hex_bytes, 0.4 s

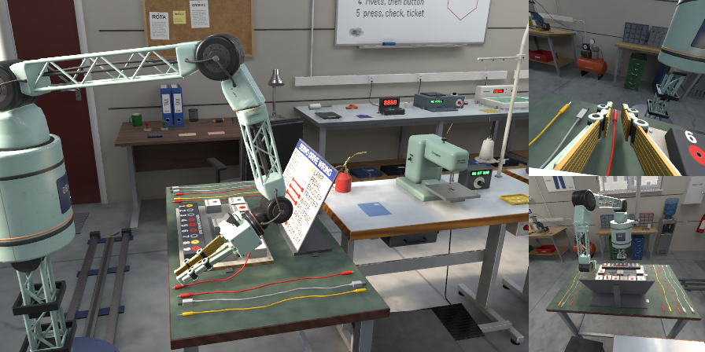R -237 711 1132, -81 50 -32, -37 0 93, 23. Base. Camera 1556, 0 34 94, 100 0 0

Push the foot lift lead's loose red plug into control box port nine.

74880087E81B8047F2E2B800800800
